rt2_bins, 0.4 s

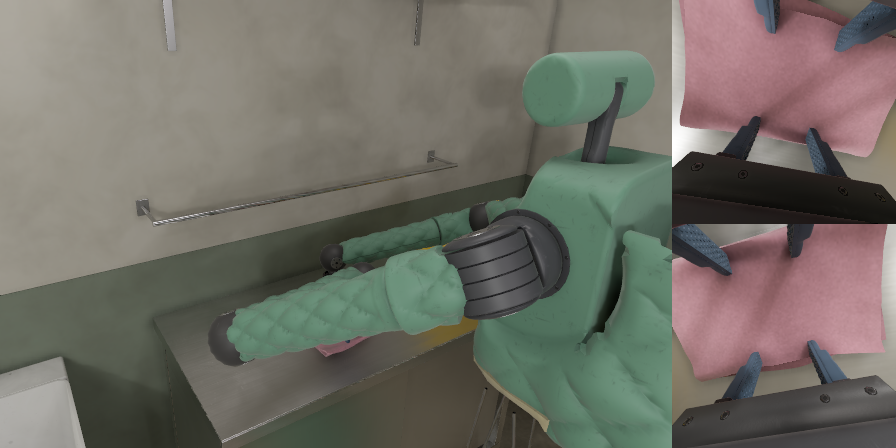R 776 -14 22, -7 1 -100, 6 100 1, 64. L 660 -8 23, 7 -1 -100, -6 -100 1, 64. Base. Camera -270 881 948, 70 -59 -40, -64 -77 3

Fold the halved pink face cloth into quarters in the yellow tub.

0 128 128 124 128 128 128 106 128 128 125 128 128 128 107 128 128 128
